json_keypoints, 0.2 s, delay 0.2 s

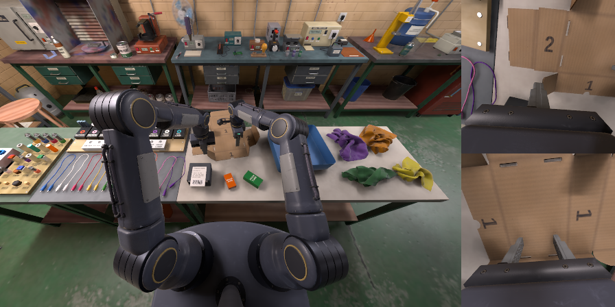R 633 -30 14, 0 0 -100, 98 18 0, 62. L 516 133 55, 0 2 -100, 19 -98 -2, 0. Base. Head 0 54. Camera 43 2 690, 59 0 -81, 0 -100 0
{"right": {"points": [632.8, -30.1, 134.5, 593.3, -37.9, 14.3, 673.4, -23.0, 14.6]}, "left": {"points": [516.5, 130.8, 174.6, 517.8, 123.1, 54.4, 514.1, 142.7, 54.8]}, "base": [0.0, 0.0, 0.000], "head": [0.001, 0.943]}

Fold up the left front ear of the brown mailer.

{"right": {"points": [629.1, -30.3, 115.8, 588.8, -38.6, -4.3, 670.2, -23.3, -4.1]}, "left": {"points": [524.2, 96.1, 168.8, 526.0, 86.4, 48.8, 522.3, 106.4, 48.8]}, "base": [0.2, -0.3, -0.001], "head": [-0.001, 0.943]}
